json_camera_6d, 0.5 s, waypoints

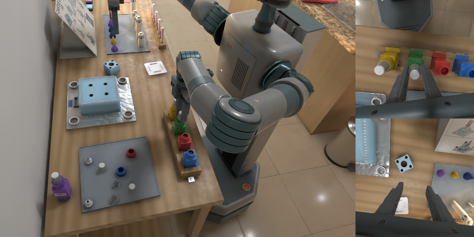R -292 -429 1262, -9 65 75, -20 -75 63, 56. L 14 -11 1051, -8 65 75, 47 69 -55, 29. Base. Camera 1767, 9 -65 -75
{"right": {"position": [-0.292, -0.429, 1.262], "rotation": [-0.976, 0.091, -0.198, -0.197, -0.754, 0.627], "gripper": 0.056}, "left": {"position": [0.014, -0.011, 1.051], "rotation": [0.878, -0.309, 0.365, 0.471, 0.693, -0.546], "gripper": 0.029}, "base": [0.000, 0.000, 0.000]}

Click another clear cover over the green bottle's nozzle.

{"right": {"position": [-0.292, -0.429, 1.262], "rotation": [-0.976, 0.091, -0.198, -0.197, -0.754, 0.626], "gripper": 0.056}, "left": {"position": [0.013, -0.003, 1.060], "rotation": [0.878, -0.308, 0.366, 0.471, 0.694, -0.545], "gripper": 0.019}, "base": [0.000, 0.000, 0.000]}
